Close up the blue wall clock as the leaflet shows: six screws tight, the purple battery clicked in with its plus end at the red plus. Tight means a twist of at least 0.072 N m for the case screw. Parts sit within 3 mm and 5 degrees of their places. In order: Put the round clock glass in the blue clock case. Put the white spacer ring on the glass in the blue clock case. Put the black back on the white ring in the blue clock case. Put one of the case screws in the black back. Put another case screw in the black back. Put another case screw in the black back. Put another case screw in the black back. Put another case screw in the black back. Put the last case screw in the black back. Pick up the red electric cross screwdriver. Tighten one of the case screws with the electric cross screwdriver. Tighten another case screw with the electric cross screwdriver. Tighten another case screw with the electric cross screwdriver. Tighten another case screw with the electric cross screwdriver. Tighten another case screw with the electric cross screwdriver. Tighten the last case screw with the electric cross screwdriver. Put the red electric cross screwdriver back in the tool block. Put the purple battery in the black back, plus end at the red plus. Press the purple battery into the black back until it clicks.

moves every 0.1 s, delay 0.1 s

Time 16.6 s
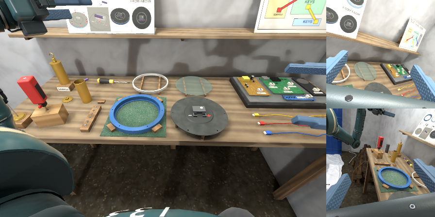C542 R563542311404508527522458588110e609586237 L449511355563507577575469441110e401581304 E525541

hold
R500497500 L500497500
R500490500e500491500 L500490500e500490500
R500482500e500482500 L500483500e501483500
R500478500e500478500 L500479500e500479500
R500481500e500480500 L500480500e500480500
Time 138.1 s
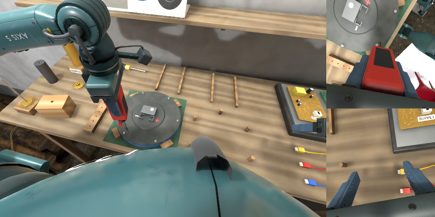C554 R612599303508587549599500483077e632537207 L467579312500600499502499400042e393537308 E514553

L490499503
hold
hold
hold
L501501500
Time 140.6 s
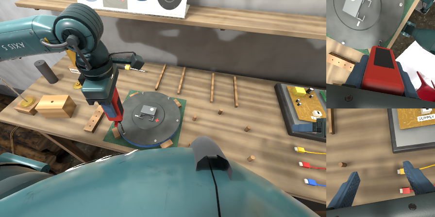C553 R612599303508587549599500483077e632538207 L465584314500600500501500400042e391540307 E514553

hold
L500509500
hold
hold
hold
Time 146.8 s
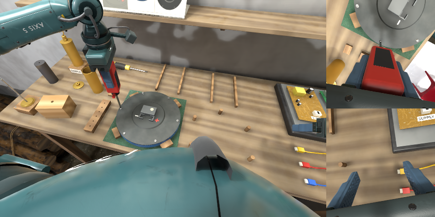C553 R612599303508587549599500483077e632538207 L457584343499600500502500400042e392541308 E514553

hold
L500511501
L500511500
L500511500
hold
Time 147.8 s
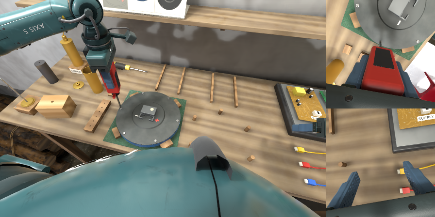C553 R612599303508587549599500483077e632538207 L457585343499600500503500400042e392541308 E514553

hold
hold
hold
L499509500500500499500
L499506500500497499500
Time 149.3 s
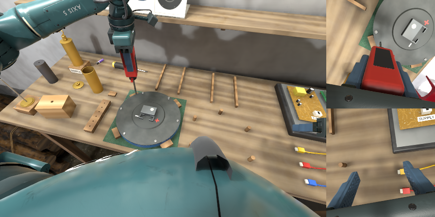C554 R612599303508587549599500483077e632537207 L474581361500600500502500400042e413540321 E514553

L506499507
L502499502
hold
hold
hold
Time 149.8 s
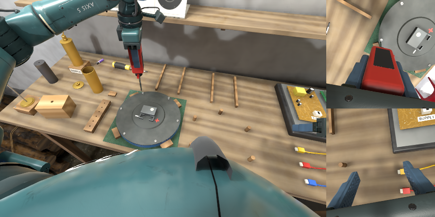C554 R612599303508587549599500483077e632537207 L477581364500600501502501400042e415540322 E514553

L502502499
L504505498
L504506498
L502506499
L500506500
L500506500
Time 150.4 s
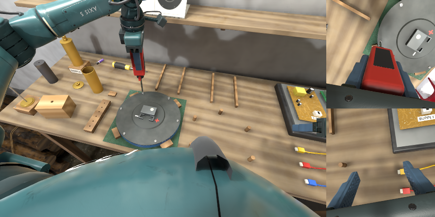C554 R612599303508587549599500483077e632537207 L478583363500600501502501400042e416541323 E514553

L500509500
L500511500
hold
L500512501
L500513501
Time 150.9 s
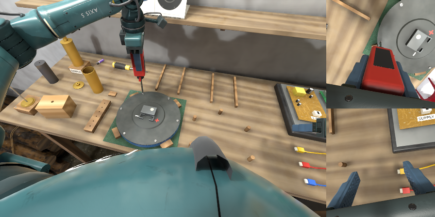C553 R612599303508587549599500483077e632538207 L478584364500600501502501400042e416541323 E514553

hold
hold
hold
hold
L499513500
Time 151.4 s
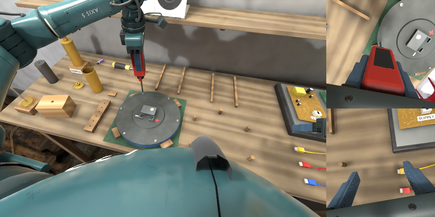C553 R612599303508587549599500483077e632538207 L478584364500600501502501400042e416541323 E514553

hold
hold
hold
L500513501
hold
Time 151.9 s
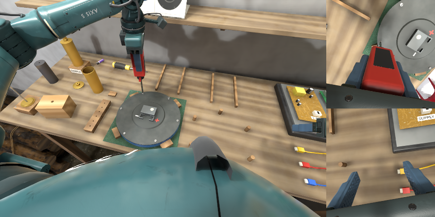C553 R612599303508587549599500483077e632538207 L478584364500600501502501400042e416542323 E514553

hold
hold
hold
L499513500
hold
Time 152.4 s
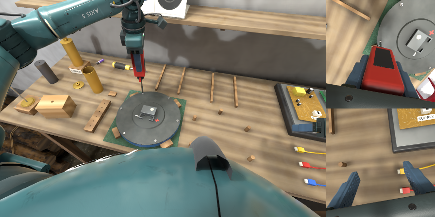C553 R612599303508587549599500483077e632538207 L478584364500600501502501400042e416542323 E514553

hold
L500513501
hold
hold
L499513501
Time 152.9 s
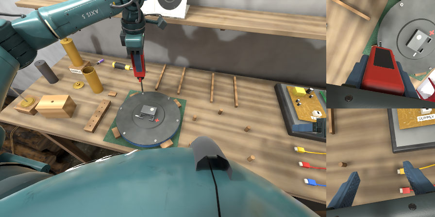C553 R612599303508587549599500483077e632538207 L478585364500600501502501400042e416542323 E514553

hold
L499512500500501499500
hold
L500513501
hold
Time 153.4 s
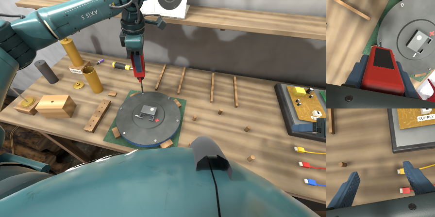C553 R612599303508587549599500483077e632538207 L478585364500600501504501400042e416542323 E514553

hold
hold
hold
L500511500500499500500
L500508500500497500500
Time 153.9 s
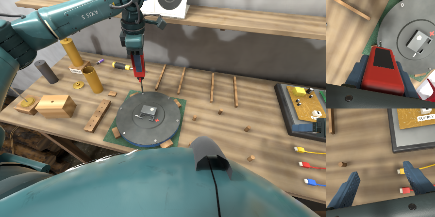C553 R612599303508587549599500483077e632538207 L478585364500600501504501400042e416542323 E514553

L500500501500497499500
L502492500
L513487497
L527486493500501500500
L537493491499502501500
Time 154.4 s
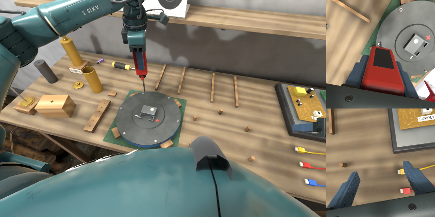C553 R612598303508587549599500483077e632538207 L484581362501600501507501400042e420540324 E514553

L541497490500503501500
L540499489500503500500
L536499490500503499500
L528500493
L520499495500501500500
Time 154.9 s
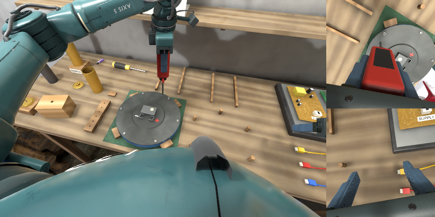C554 R612599303508587549599500483077e632537207 L503581357500600500502500400042e435540328 E514553

L510499497
hold
hold
hold
L501501500
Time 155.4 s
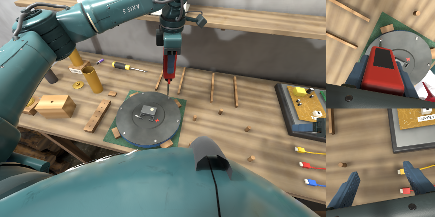C554 R612599303508587549599500483077e632537207 L506581356500600500501500400042e438540328 E514553

L503504499
L504506499
L502506499
L500505500
L500506500
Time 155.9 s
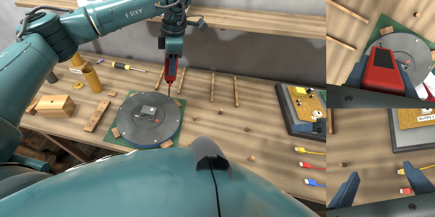C554 R612599303508587549599500483077e632537207 L507584356500600500501500400042e438541328 E514553

L500507500
L500509500
L500511500
L500512500
hold
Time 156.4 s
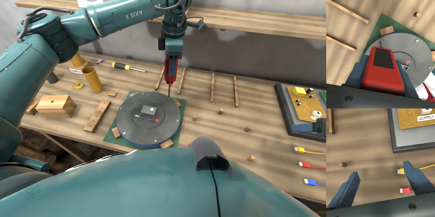C553 R612599303508587549599500483077e632538207 L507584356500600500501500400042e439541328 E514553

L500513501
hold
hold
hold
hold
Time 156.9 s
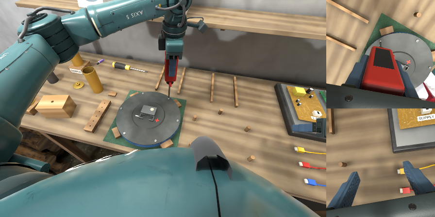C553 R612599303508587549599500483077e632538207 L507584356500600500501500400042e439541328 E514553

hold
hold
L500513500
hold
hold
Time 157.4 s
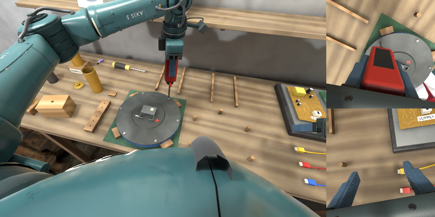C553 R612599303508587549599500483077e632538207 L507584356500600500501500400042e439541328 E514553

L499513501
hold
hold
hold
hold
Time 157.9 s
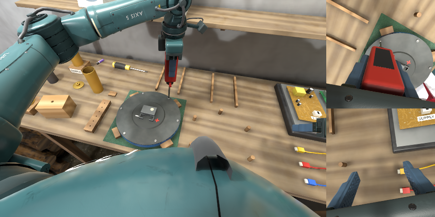C553 R612599303508587549599500483077e632538207 L507584356500600500501500400042e439542328 E514553

L500513501
hold
hold
hold
L499513500
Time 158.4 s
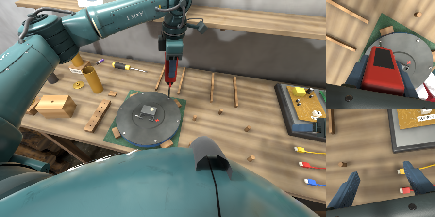C553 R612599303508587549599500483077e632538207 L507585356500600500501500400042e439542328 E514553

hold
hold
L500512501
hold
L500513501
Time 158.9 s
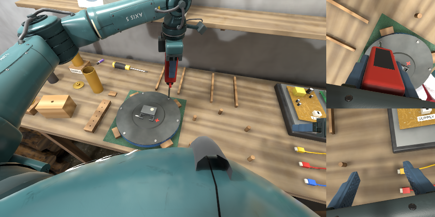C553 R612599303508587549599500483077e632538207 L507585356500600500504500400042e439542328 E514553

hold
hold
hold
hold
L499511500500499500500
L499507500500496500500
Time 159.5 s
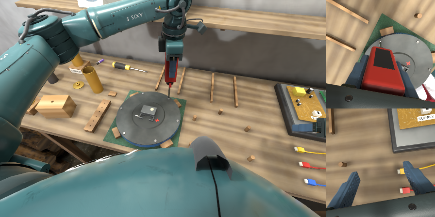C553 R612599303508587549599500483077e632538207 L507585356500600500504500400042e439542328 E514553

L499497501
L498485501
L489474499500502500500
L479473497500505500500e481482499
L466482496e469483495
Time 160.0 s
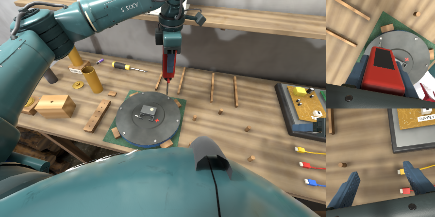C553 R612599303508587549599500483077e632538207 L503577356500600500503500400042e434537328 E514553

L456491496e458492491
L452496495e457498488
L452496495
L452496495
L453495495
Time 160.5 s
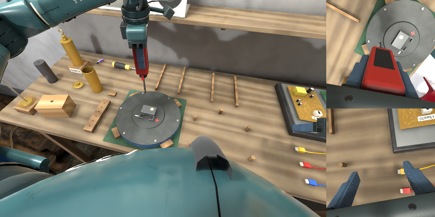C554 R612598303508587549599500483077e632537206 L478573353501600500502500400042e411535321 E514553

L452496495
L452496495
L453496495
L453496495
L452496495
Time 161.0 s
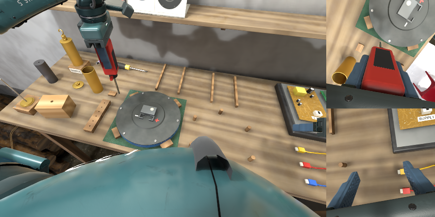C554 R612598303508587549599500483077e632537206 L451572351501600500502500400042e392536308 E514553

L453495495
L453495495
L452496495
L452496495
L453495496
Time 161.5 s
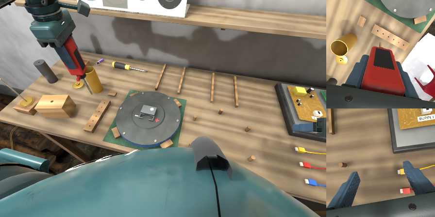C554 R612598303508587549599500483077e632537207 L426570348501600500502500400042e379536292 E514553

L453495496
L453496495
L453496495
L453496495
L455497496
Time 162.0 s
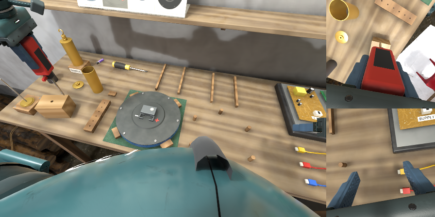C554 R612598303508587549599500483077e632537207 L399568346500600500502500400042e373535279 E514553

L462499496
L474505497500501500500
L487511498
L496509499
L499502500
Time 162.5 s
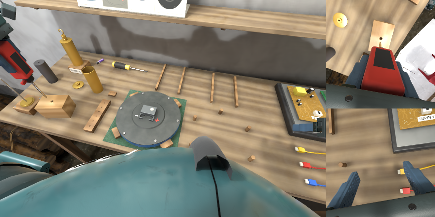C554 R612598303508587549599500483077e632537206 L387571344501600500501500400042e371535273 E514553

hold
hold
L504502500
L507505500
L507507500
L505508500
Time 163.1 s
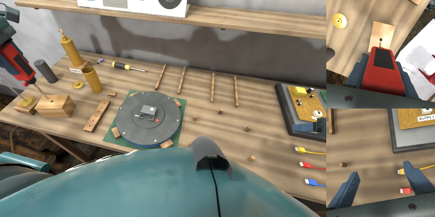C554 R612598303508587549599500483077e632537207 L389573344500600500501500400042e371535273 E514553

L503510500
L501512499
L500516499
L501520500
L501523500
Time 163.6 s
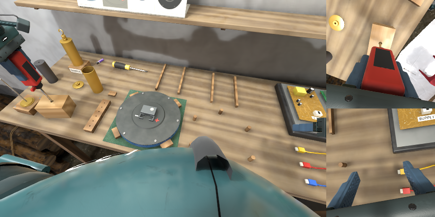C553 R612598303508587549599500483077e632537207 L390580344500600500501500400042e370536272 E514553

L501523500
L501519500
L501513500
L501506500
hold
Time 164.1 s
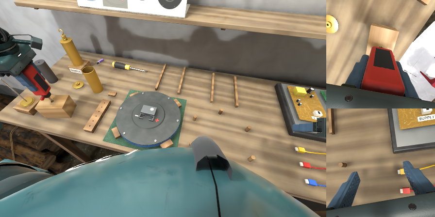C554 R612598303508587549599500483077e632537207 L390591344500600500501500400042e370536272 E514553

hold
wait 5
L501499500500500500522
hold
hold
hold
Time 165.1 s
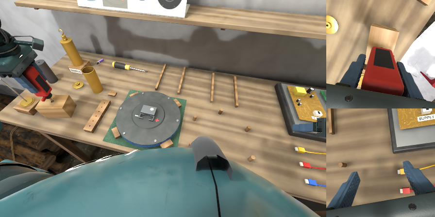C553 R612598303508587549599500483077e632537207 L390591345500600500501500400061e370536272 E514553

hold
hold
R500499500500500500503 L500495500
L500485500
R501498501501499500495 L500473500
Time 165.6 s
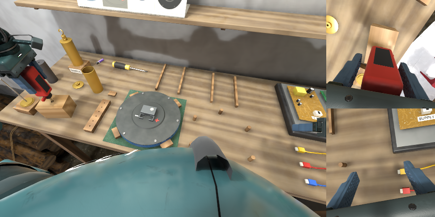C554 R612598303508587549599500483080e632537207 L390588345500600500501500400064e370536272 E514553

R501497502501498500500 L499463500
R502496502 L500458499
R501496502500499500500 L501457497500499499500
R501496501501498500496 L504467489500494497500
R501496502501498500500 L509483477500489494500
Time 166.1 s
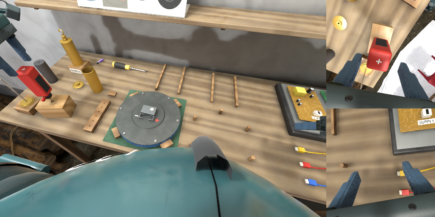C554 R612596304507586551599500486070e632537206 L391567342502600501505501400064e370535273 E514553

R502495502501498500497 L512495470500486492500
R501495502501498500500 L513499470501485491500e493500467
R502495502501498500500 L512501475502485490500e494503468
R502495502501498500500 L511502481502485489500
R501496502501498500496 L509504487503486489500
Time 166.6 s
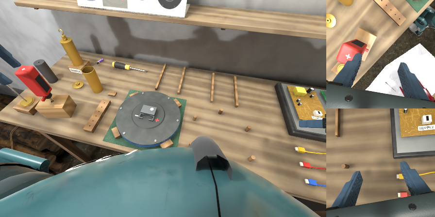C553 R613594305505585552600500490067e632537205 L397566329518598507532500405064e367535256 E514553

R501497502501498500500 L508506490504487489500
R501496502 L509508492505487489500
R501497501501499500500 L511512492506487489500
R500497501 L512517493506487490500
R501498501500499500500 L513523495506487491500
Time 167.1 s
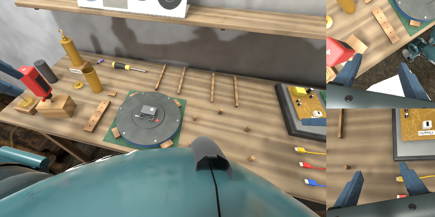C553 R614592306504584554600500493063e631537205 L402572324534591522554501416064e368537240 E514553

R501498502500499500497 L513523496505489492500
R501498501500499500507 L510520497504491494500
L506512499502494497500
R500500500 L502505500
L501501500
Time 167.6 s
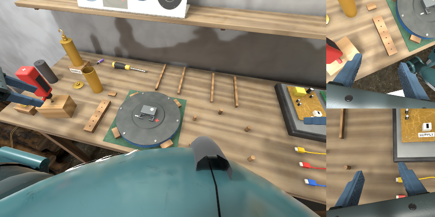C553 R614591306503584554600500494060e631537205 L407581323538587533566500425064e370537232 E514553

hold
R500500500
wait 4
L499501500
hold
hold
hold
B500501501
B501503502
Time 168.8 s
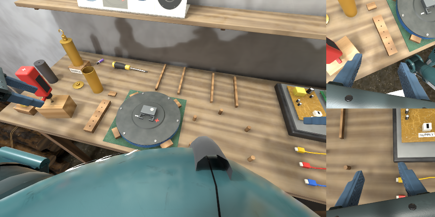C553 R614591307503584554600500494060e631537205 L406581323537587532566500425064e369537232 E514553

B502506504
B503510507
B503514510
B504517512
B505520513
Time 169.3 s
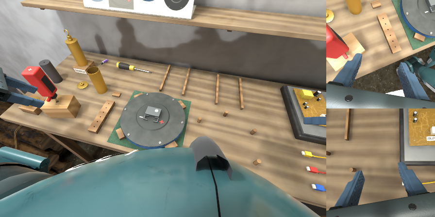C553 R614592307503584554600500494060e631537206 L406581323537587532566500425064e369537232 E514553

B506523515
B507526517
B507528520
B507530521
B508533523
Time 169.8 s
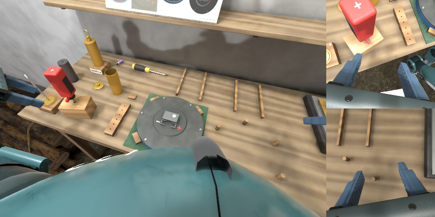C554 R614592306503584554600500494060e630537207 L406581323537587532566500425064e368537231 E514553

B509535523
L499501500 B509536524
B509537526
B509538527
B509539526
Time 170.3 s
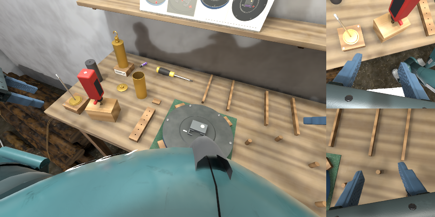C553 R614591307503584554600500494060e630537207 L406581323537587533566500425064e368537231 E514553

B510539526
B510540527
B509539527
B509538526
B509537526
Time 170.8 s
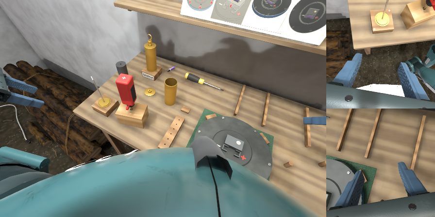C554 R614591306503584554600500494060e630537207 L406581323538587532566500425064e368537231 E514553

B509536525
B509534523
B508533522
B508531521
B507528520
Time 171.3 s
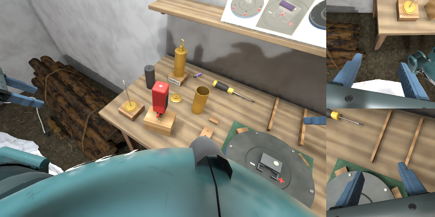C554 R614592306503584554600500494060e630537207 L406581323538587532566500425064e368537231 E514553

B506526518
B506523516
B505520514
B504517512
B504514509
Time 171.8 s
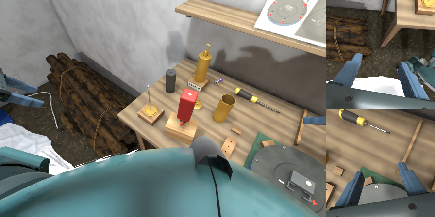C554 R614591306503584554600500494060e631537206 L406581323538587532566500425064e369537231 E514553

B503510507
B502507505
hold
hold
hold
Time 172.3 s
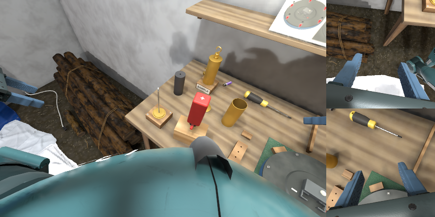C554 R614591306503584554600500494060e632537205 L406581323538587532566500425064e370537232 E514553

hold
hold
E497499
E480498
E451497
E417495
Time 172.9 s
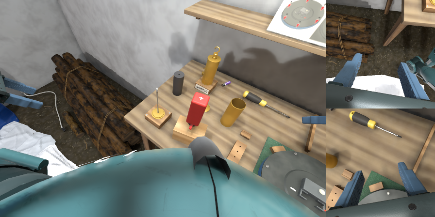C553 R611592311501584554600500498060e632537210 L403581319536587534569500427064e370537226 E512553

E389493
E373491
E374491
E391493
E422495
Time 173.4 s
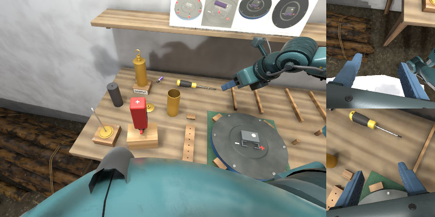C551 R546592360470584545584500555060e621538289 L370582249511587548598500479064e395538154 E477550

hold
hold
hold
hold
hold
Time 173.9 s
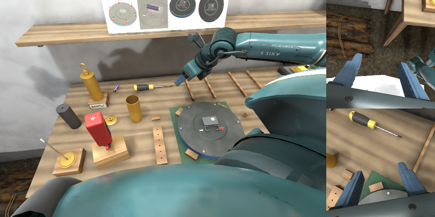C550 R519593367462584538570500571060e606538313 L369582221500587550600500499064e413538134 E465550

hold
hold
R490506502501497502500
R479512504502493503500
R470517506503490505500
R464521508504488506500
